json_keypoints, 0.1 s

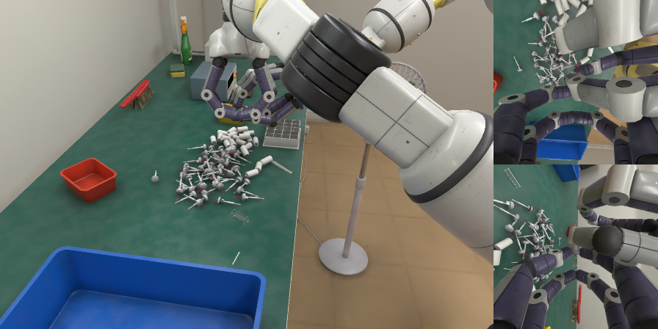R 853 166 197, 58 75 -32, 29 18 94, 13, tips 30 -20 234, 29 19 234, -29 9 233, -29 -9 233. L 800 243 204, -14 22 -97, -84 -55 0, 12, tips 30 19 211, 29 -19 211, -29 -9 210, -29 10 209. Camera 249 948 663, 50 -67 -56, -80 -60 0
{"right": {"points": [783.0, 76.3, 236.3, 847.8, 162.8, 181.7, 857.5, 168.9, 213.0], "thumb": [30.3, -19.6, 233.8], "index": [29.5, 19.3, 233.7], "middle": [-29.5, 9.3, 233.3], "ring": [-29.5, -9.5, 233.2]}, "left": {"points": [817.3, 216.3, 319.6, 787.2, 234.1, 203.7, 813.7, 251.6, 203.9], "thumb": [29.6, 18.7, 211.3], "index": [29.5, -18.6, 211.2], "middle": [-29.5, -9.2, 209.6], "ring": [-29.5, 9.9, 209.5]}}

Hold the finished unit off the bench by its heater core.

{"right": {"points": [786.5, 71.2, 236.7, 853.7, 158.7, 188.5, 859.6, 162.3, 207.3], "thumb": [29.5, 4.2, 223.0], "index": [31.5, -15.6, 216.7], "middle": [-29.5, -24.6, 215.0], "ring": [-29.5, 24.5, 214.9]}, "left": {"points": [816.9, 220.8, 320.4, 791.3, 242.4, 204.7, 808.0, 253.4, 204.8], "thumb": [29.5, 2.0, 200.6], "index": [29.5, 6.2, 196.4], "middle": [-29.5, 13.8, 194.7], "ring": [-29.5, -13.1, 195.5]}}
